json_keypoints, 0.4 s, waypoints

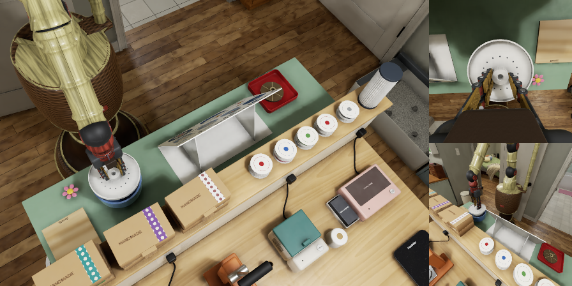R 509 -126 942, 1 0 -100, -12 -99 0, 39. Base. Camera 1018 -250 2114, -29 35 -89, 65 75 8
{"arm": {"points": [507.6, -126.3, 1061.6, 512.2, -97.2, 941.6, 505.2, -155.6, 941.6]}, "base": [0.0, 0.0, 0.000]}

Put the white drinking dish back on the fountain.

{"arm": {"points": [507.5, -126.2, 1057.1, 509.9, -116.4, 937.1, 507.5, -136.3, 937.1]}, "base": [0.0, 0.1, 0.000]}
